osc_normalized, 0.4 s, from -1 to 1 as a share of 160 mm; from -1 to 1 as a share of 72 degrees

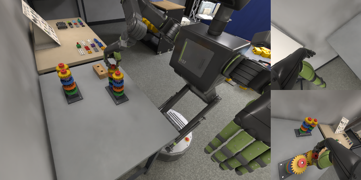R 456 -193 183, 1 -1 -100, 65 -76 1, 17, tips 15 30 124, 24 60 125, 6 63 125, -10 40 63, -21 39 58. L 417 326 309, 0 0 -100, -100 0 0, 96, tips 15 12 123, 21 -106 124, 4 -106 125, -13 -107 122, -28 -104 102. Base. Camera 669 310 565, -42 -57 -71, -84 53 7

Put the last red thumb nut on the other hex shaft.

[0.008, -0.001, -0.008, 0.003, -0.002, -0.484, 0.97, 0.005, 0.018, -0.008, 0.000, -0.006, 0.000, 0.000, -0.009, -0.003, 0.002, 0.005, -0.027, -0.001, -0.003, -0.019, 0.000, 0.000, 0.000, 0.000, 0.000, 0.000, -1.00, 0.000, 0.000, 0.000, 0.000, 0.000, 0.000, 0.000, 0.000, 0.000, 0.000, 0.000, 0.000, 0.000, 0.000, 0.000, 0.000, 0.000, 0.000]
